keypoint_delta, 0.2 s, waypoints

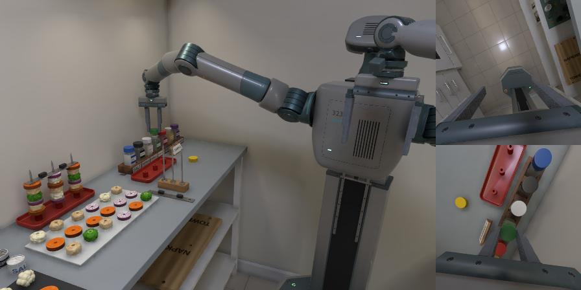R -308 425 1455, 0 100 0, -100 0 8, 43. L 396 233 717, 0 100 0, -80 0 60, 128. Base. Camera 563, 1 32 95, 100 -2 0

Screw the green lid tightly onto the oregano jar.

R501518499492501502504500502 L500500500501500500501500500 B499500500
